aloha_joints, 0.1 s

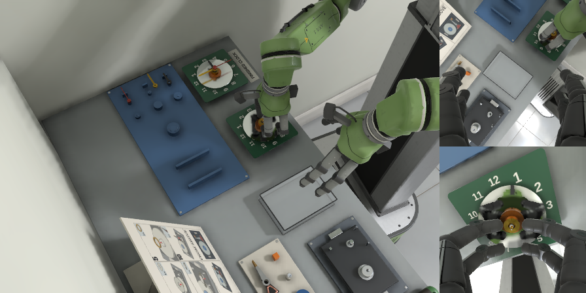R joints -31 -27 45 86 132 131 -95, 350 -38 37, 0 0 -100, -22 -98 0, 23, tips 18 -19 131, 18 19 130, -18 19 131, -18 -19 130. L joints 11 -38 43 129 130 162 154, 346 164 212, 31 -29 -91, -71 -70 -2, 126, tips 18 74 147, 18 -74 147, -18 -74 147, -18 74 147. Torso joints 783. Base. Camera 718 499 1054, -20 -45 -87, -92 39 1
[0.198, -0.660, 0.759, 2.249, 2.273, 2.825, 2.695, 1.00, 0.018, 0.074, 0.147, 0.018, -0.074, 0.147, -0.018, -0.074, 0.147, -0.018, 0.074, 0.147, -0.534, -0.474, 0.782, 1.506, 2.311, 2.285, -1.650, 0.18, 0.018, -0.019, 0.131, 0.018, 0.019, 0.130, -0.018, 0.019, 0.131, -0.018, -0.019, 0.130, 0.783, 0.000, 0.000, 0.000]

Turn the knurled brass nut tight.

[0.198, -0.660, 0.759, 2.249, 2.273, 2.825, 2.695, 1.00, 0.018, 0.074, 0.147, 0.018, -0.074, 0.147, -0.018, -0.074, 0.147, -0.018, 0.074, 0.147, -0.510, -0.527, 0.855, 1.465, 2.332, 2.251, -2.138, 0.18, 0.018, -0.020, 0.130, 0.018, 0.019, 0.130, -0.018, 0.019, 0.130, -0.018, -0.018, 0.130, 0.783, 0.000, 0.000, 0.000]
